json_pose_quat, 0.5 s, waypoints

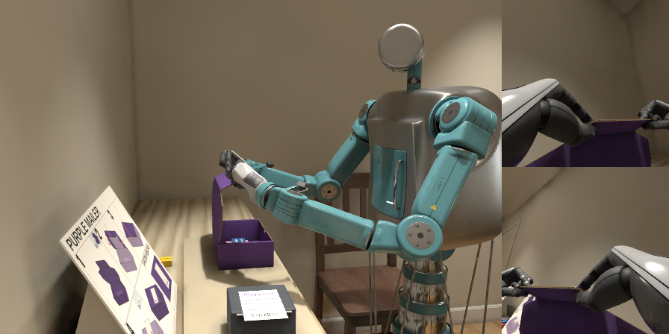R 580 -153 251, 26 92 -30, 63 7 77, 0, tips 14 38 124, 17 49 125, 6 45 63. L 581 17 251, 26 -92 -30, -64 7 -77, 0, tips 14 -38 124, 17 -49 125, 7 -45 63. Base. Camera 716 1152 456, -15 -98 -15, -99 16 0
{"right": {"position": [0.580, -0.153, 0.251], "rotation": [0.104, -0.354, -0.723, -0.584], "gripper": 0.000, "thumb": [0.014, 0.038, 0.124], "index": [0.017, 0.049, 0.125], "middle": [0.006, 0.045, 0.063]}, "left": {"position": [0.581, 0.017, 0.251], "rotation": [0.106, 0.354, -0.724, 0.583], "gripper": 0.000, "thumb": [0.014, -0.038, 0.124], "index": [0.017, -0.049, 0.125], "middle": [0.007, -0.045, 0.063]}, "base": [0.000, 0.000, 0.000]}

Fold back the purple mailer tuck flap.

{"right": {"position": [0.582, -0.154, 0.254], "rotation": [0.121, -0.367, -0.721, -0.575], "thumb": [0.015, 0.045, 0.122], "index": [0.018, 0.043, 0.123]}, "left": {"position": [0.582, 0.017, 0.254], "rotation": [0.124, 0.367, -0.720, 0.576], "thumb": [0.015, -0.044, 0.122], "index": [0.018, -0.043, 0.123]}}
